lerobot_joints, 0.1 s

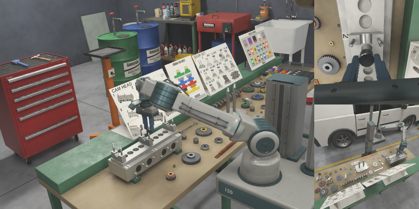R joints 48 61 -71 87 59 76 52, 81 -571 182, 0 1 -100, 3 -100 -1, 29. Torso joints 568. Base. Camera 1036 459 906, -65 -65 -40, -68 73 -9
{"j1.pos": 48.3, "j2.pos": 60.6, "j3.pos": -71.4, "j4.pos": 86.9, "j5.pos": 58.5, "j6.pos": 75.9, "j7.pos": 52.3, "grip.pos": 26, "t1.pos": 568.0, "forward.pos": 0.0, "left.pos": 0.0, "turn_left.pos": 0.0}

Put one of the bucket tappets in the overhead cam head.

{"j1.pos": 49.0, "j2.pos": 62.7, "j3.pos": -69.3, "j4.pos": 88.3, "j5.pos": 60.6, "j6.pos": 72.8, "j7.pos": 50.9, "grip.pos": 0, "t1.pos": 568.3, "forward.pos": 0.0, "left.pos": 0.0, "turn_left.pos": 0.0}
